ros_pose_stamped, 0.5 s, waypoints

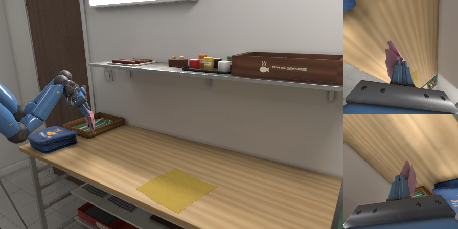R 596 -11 268, 50 8 -86, -85 22 -48, 3. L 625 105 265, 43 -25 -87, 84 -23 48, 3. Base. Camera 306 -1533 724, 45 84 -30, 88 -48 -2
right_pose: {position: {x: 0.5961, y: -0.0106, z: 0.2681}, orientation: {x: -0.611, y: 0.747, z: -0.133, w: 0.228}}
right_gripper: {position: 0.0030}
left_pose: {position: {x: 0.6250, y: 0.1053, z: 0.2648}, orientation: {x: 0.777, y: 0.574, z: 0.102, w: 0.236}}
left_gripper: {position: 0.0031}
base: {forward: 0.0000, left: 0.0000, turn_left: 0.000}

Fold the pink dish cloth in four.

right_pose: {position: {x: 0.5951, y: -0.0099, z: 0.2688}, orientation: {x: -0.611, y: 0.746, z: -0.134, w: 0.228}}
right_gripper: {position: 0.0056}
left_pose: {position: {x: 0.6241, y: 0.1063, z: 0.2653}, orientation: {x: 0.777, y: 0.575, z: 0.102, w: 0.237}}
left_gripper: {position: 0.0000}
base: {forward: 0.0081, left: -0.0182, turn_left: 0.025}
